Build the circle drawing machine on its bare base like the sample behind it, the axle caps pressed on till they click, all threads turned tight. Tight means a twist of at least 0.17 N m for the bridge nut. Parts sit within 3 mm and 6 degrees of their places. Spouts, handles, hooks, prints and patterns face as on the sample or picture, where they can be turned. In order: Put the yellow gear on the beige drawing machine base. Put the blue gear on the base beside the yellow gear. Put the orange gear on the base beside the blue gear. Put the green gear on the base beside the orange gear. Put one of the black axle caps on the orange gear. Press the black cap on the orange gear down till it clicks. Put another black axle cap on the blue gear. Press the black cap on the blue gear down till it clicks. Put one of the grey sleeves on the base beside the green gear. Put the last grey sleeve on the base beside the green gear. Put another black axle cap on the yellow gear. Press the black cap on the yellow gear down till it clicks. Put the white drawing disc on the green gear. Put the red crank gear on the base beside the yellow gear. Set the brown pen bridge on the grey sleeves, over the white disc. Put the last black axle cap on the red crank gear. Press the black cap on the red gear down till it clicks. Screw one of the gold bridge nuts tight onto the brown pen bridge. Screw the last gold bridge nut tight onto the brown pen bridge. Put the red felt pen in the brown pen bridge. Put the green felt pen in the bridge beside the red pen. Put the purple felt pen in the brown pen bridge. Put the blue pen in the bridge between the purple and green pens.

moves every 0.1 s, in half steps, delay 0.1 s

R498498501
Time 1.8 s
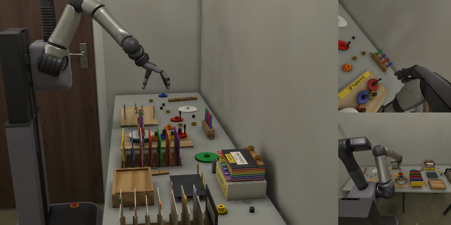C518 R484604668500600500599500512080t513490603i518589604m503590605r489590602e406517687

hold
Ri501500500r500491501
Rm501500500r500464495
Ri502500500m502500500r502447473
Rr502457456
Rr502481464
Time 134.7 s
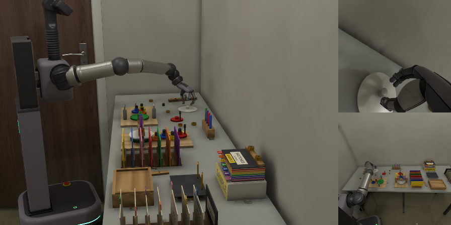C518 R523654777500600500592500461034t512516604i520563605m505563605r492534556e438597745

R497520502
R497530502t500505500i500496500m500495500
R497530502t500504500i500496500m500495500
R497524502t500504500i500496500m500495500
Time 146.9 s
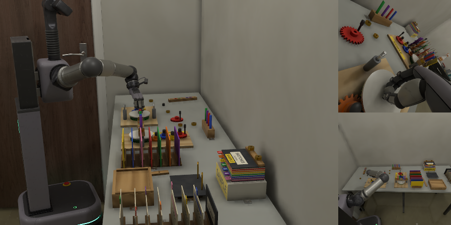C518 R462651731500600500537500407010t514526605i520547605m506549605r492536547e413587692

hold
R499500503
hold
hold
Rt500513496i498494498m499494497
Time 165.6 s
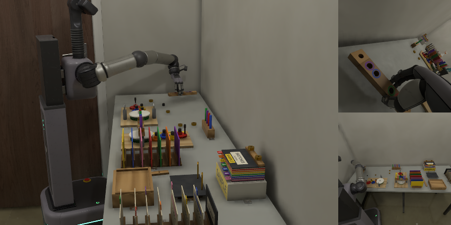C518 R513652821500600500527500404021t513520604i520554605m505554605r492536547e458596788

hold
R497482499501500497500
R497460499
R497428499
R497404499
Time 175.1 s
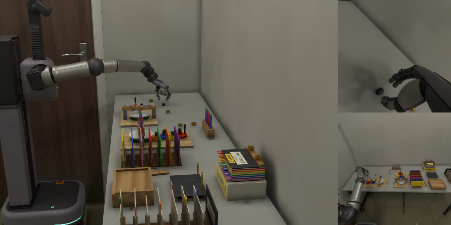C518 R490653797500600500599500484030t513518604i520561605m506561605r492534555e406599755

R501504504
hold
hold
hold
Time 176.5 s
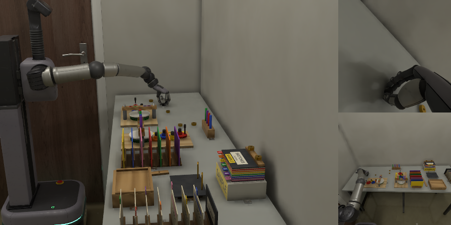C518 R490661797500600500599500486011t513526604i520548606m506550605r492534555e406604756

Rt500504499i499497499m500498499
Rt501509497i499497498m499498498r500500498
R498492501t501512497i499497498m499498498
R497480502t502514496i499496498m500495498r500500497
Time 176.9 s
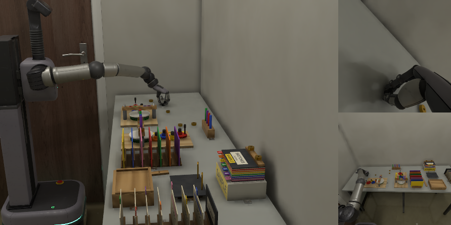C518 R490661797500600500599500486008t512525605i520544606m505548605r492534555e406604756

R487460494500498500500t501510498i500498499m500496499
R468440480500494500500t501508498r500500498
R443430463500490500500r500500498
R419430448500484500500t502510498m500495498r500500498
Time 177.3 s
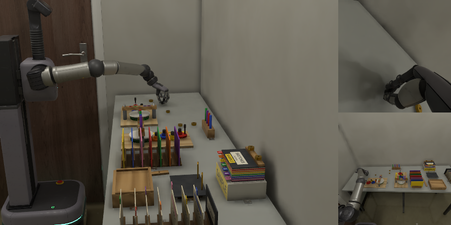C518 R489656796500600500599500487007t512526605i520543606m505548606r492534552e406599753

R403436439500482500500t502511497i499499499r500501498
R395442434500480500500t502512497i499498499r500501498
R393446434500480500500i499498498m499494497
R392450432501478502500i499498498r500501498
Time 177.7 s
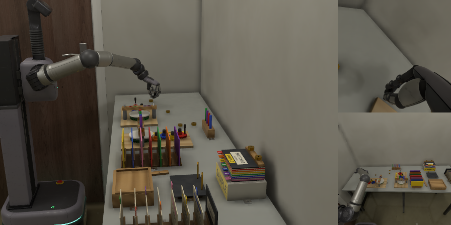C518 R476646787501600500600499496007t512526605i520543606m506548606r492534549e402584733

R394470435501478502500
R404500441499480503500
R423528455498484501500
R452540474
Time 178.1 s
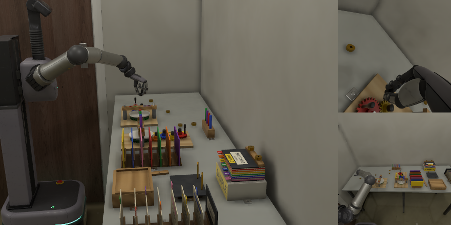C518 R459640777501600501600499508006t512527605i520543606m505548605r492535548e393577714

R475536487
R491522497
hold
hold
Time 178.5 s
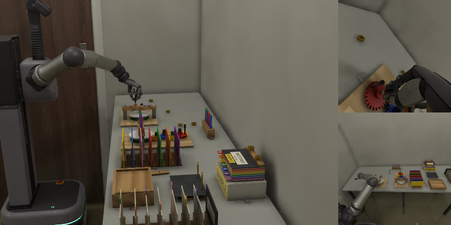C518 R453646773501600500599499512006t512527605i519543606m505548605r492535547e391579709

hold
hold
R501500502513500501500
R503502501527500504500
R503504498538500504500
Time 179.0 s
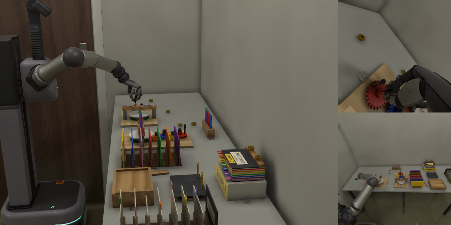C518 R453647773501600501599499512006t512527605i519543606m505548605r492535547e391579709

R502506496539500505500
R501508497530500502500
R500510500
R499518503
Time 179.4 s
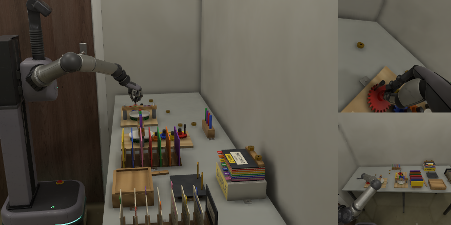C518 R454647773498598521599500512006t512527605i519543606m505548605r492535547e389584702

R499522503
R498518501
R498512501
hold
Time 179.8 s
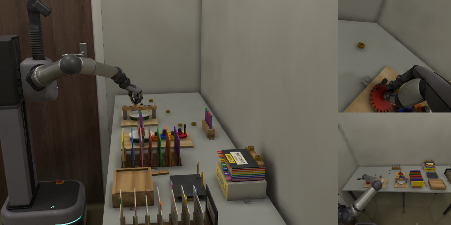C518 R454650773498597524599499512006t512527605i519543606m505548605r492535547e389586701

hold
hold
R500500500t501509498i500498499m500496499r500501499
Rt500503499i500499500m500499500r500501500
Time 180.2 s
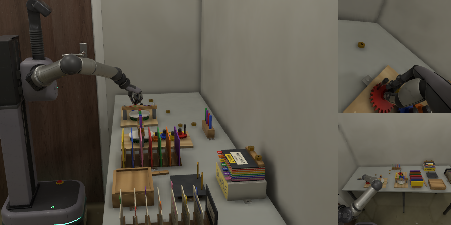C518 R454651773498597524599499512006t513527605i520543606m505548605r492535547e389586701

R500498500t500499500i500501500m500501500r500499500
R498494501t500498500i499502501m500502500r500499501
R498482501498500501500t500497500i500504501m500503500
R498468501496500501500t500496500i499505501m500504500
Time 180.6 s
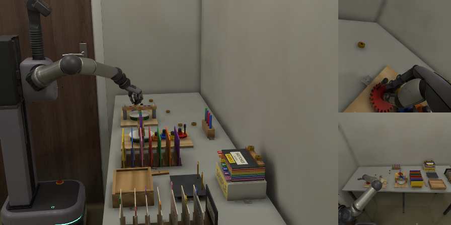C518 R454651773498597524599499512009t512525605i520544606m504549605r492535547e389586701

R499460503484500498500t500494500i500514499m500507500r500499503
R499460506471500495500t500498500i499510499m500505500r500499505
R498466508463500495500t500501500i500507499m501503500
R497474507463500495500r500500504
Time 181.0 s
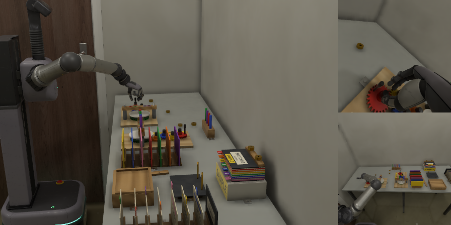C518 R454646773499598518599499512023t512520605i519555606m505556605r492534550e389582703

R496500505475500497500r500500503
R494524502484500498500
R494530502
hold
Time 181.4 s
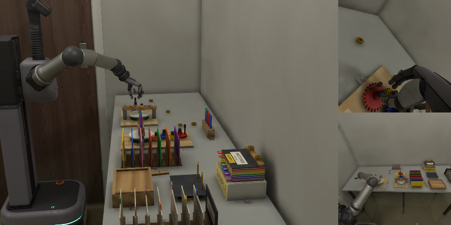C518 R453645773501600501599499512022t512522605i519557606m505556605r492534555e390578709

hold
hold
R499500503
hold
R499500503t500507500i501493500m500495500
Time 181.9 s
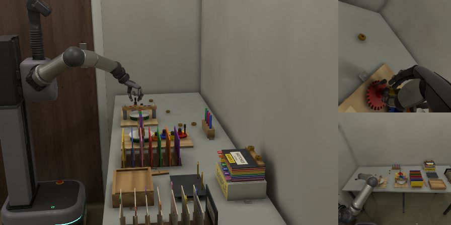C518 R453647773501600500599499512022t512522605i519557606m505556605r492534555e391578710

hold
R498502501501500502500t500507499i500492499m500494499
Rt500506499i500495499m500494499
R498504501t501505498i500496499m500498499
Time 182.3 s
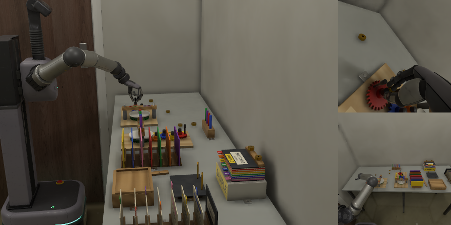C518 R453648773500600500599500512008t512529605i520549606m505550605r492534555e391579710

Rt502516494i499492497m499494497r500500499
R498506501t500503499i499498500m500499500r500500501
R498512501t501511496i499495498m500494498r500500499
R498518501t500503499i499498499m500498500r500500498
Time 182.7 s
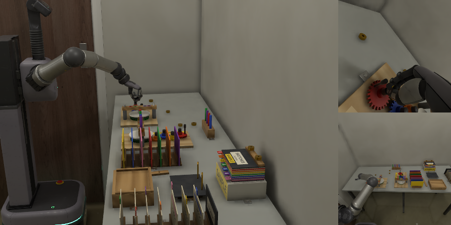C518 R453648773500600501599500512000t513537602i520545605m505546604r492534555e391579710

R498524501t500496501i500501500m500502501r500500501
R501530502498500501500t501500500i500498500m500501501r499500500
R500534500r500500499
R502534499t501502500
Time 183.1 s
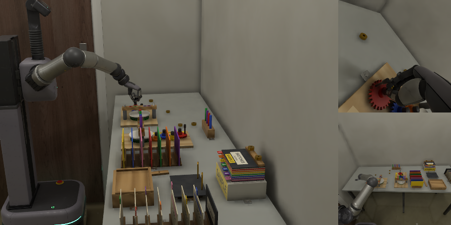C518 R453649773501600501599499512000t512535602i520545605m505543602r491534555e392579710

hold
R503530501r500500499
R503518501
R503506501
R503492501
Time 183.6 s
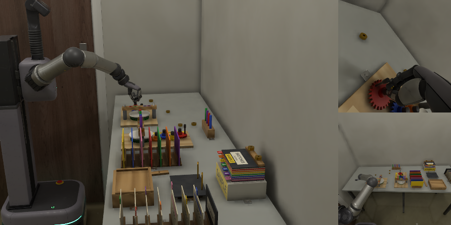C518 R453649773501600501599499512000t512535603i520544605m505543602r492534553e392579710

R500486500
R500486500r500500499
Rt500503499m500499500
Rt500496501i500503500m500502501r500500503
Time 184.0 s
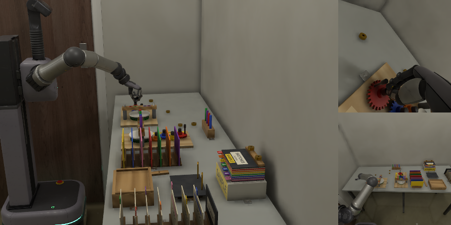C518 R453648773499600500599500512000t513536603i520544605m505545604r492534552e391579710

hold
hold
R501486504t500493501i500506501m500506501
R502472511t500486501i500514501m500514501
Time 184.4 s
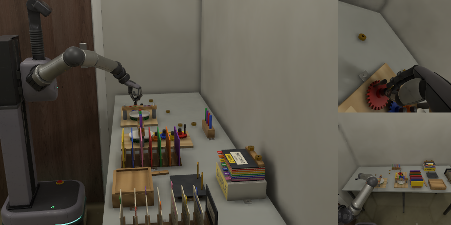C518 R453647773500600500599500512001t513533604i520547605m505547605r492534555e391578710

R512456533500494500500t500482500i500517500m500517500
R522452560500490500500t500486500
R535468587500486500500
R543492606500484500500
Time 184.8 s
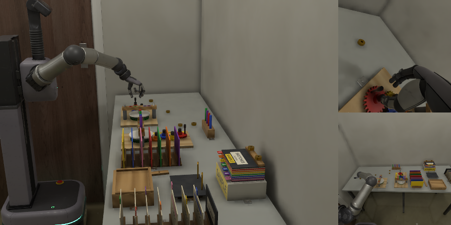C518 R455642777500600500599500514034t513516604i520563605m505563605r492534555e391576713

R548516614500482500500t500499500
R548532619500480500500
R548540619499480498500
R547542617501480497500
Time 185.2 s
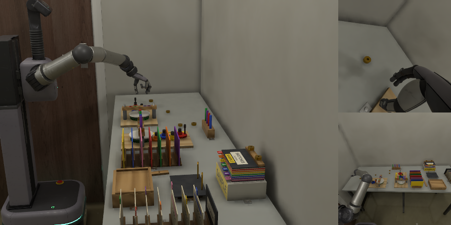C518 R462643794499600500597501523039t513513604i520565605m505565605r492534555e399579728

R544544612502480499500
R539546601502482499500
R529546574
R518540546501492497500
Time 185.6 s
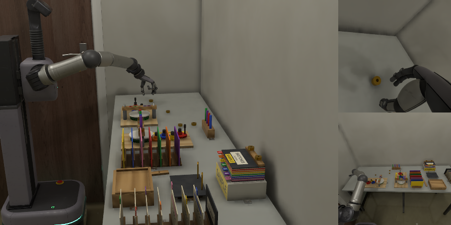C518 R470650812499600500594501534039t513513604i520565605m505565605r492534555e404589744

R507528522
hold
hold
hold
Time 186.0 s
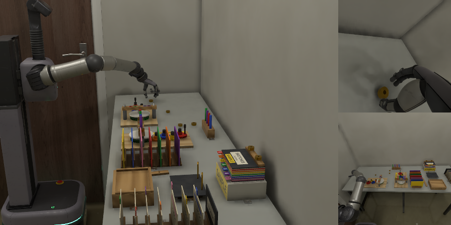C518 R472655818500600500593500537039t513513604i520565605m505565605r492534555e405594751

hold
hold
hold
R499498498
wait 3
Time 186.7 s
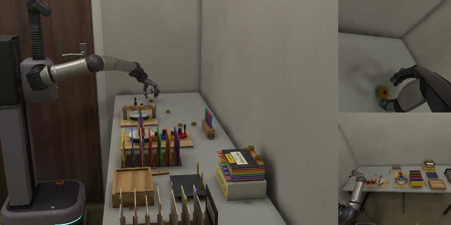C518 R472656818500600500593500537039t513513604i520565605m505565605r492534555e405594750

hold
R497510499t500505500i500495500m500495500
R497520499
R497530499t500505500i500495500m500495500
R497530499t500504500i500496500m500495500
R496522501t500504500i500496500m500495500
